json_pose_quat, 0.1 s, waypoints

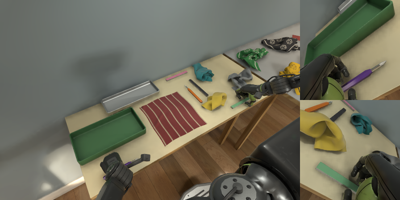R 372 -353 786, 0 0 -100, 100 -3 0, 16, tips 17 25 106, 17 69 108, 6 44 74, -10 40 66, -22 39 59. L 374 371 781, -1 0 -100, -100 -3 1, 15, tips 17 -26 106, 17 -68 107, 6 -43 74, -10 -40 66, -22 -39 60. Base. Camera 53 390 1515, 59 -32 -74, -50 -87 -2
{"right": {"position": [0.372, -0.353, 0.786], "rotation": [0.001, -0.716, -0.698, -0.001], "gripper": 0.016, "thumb": [0.017, 0.025, 0.106], "index": [0.017, 0.069, 0.108], "middle": [0.006, 0.044, 0.074], "ring": [-0.010, 0.040, 0.066], "little": [-0.022, 0.039, 0.059]}, "left": {"position": [0.374, 0.371, 0.781], "rotation": [0.003, 0.717, -0.697, -0.003], "gripper": 0.015, "thumb": [0.017, -0.026, 0.106], "index": [0.017, -0.068, 0.107], "middle": [0.006, -0.043, 0.074], "ring": [-0.010, -0.040, 0.066], "little": [-0.022, -0.039, 0.060]}, "base": [0.000, 0.000, 0.000]}

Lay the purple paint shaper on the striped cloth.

{"right": {"position": [0.372, -0.353, 0.785], "rotation": [0.003, -0.713, -0.701, 0.005], "gripper": 0.017, "thumb": [0.018, 0.025, 0.107], "index": [0.017, 0.069, 0.107], "middle": [0.006, 0.044, 0.075], "ring": [-0.010, 0.040, 0.067], "little": [-0.021, 0.039, 0.060]}, "left": {"position": [0.374, 0.372, 0.780], "rotation": [0.002, 0.714, -0.700, -0.003], "thumb": [0.017, -0.025, 0.106], "index": [0.017, -0.068, 0.108], "middle": [0.006, -0.043, 0.075], "ring": [-0.010, -0.040, 0.067], "little": [-0.021, -0.039, 0.060]}, "base": [0.000, -0.001, 0.000]}
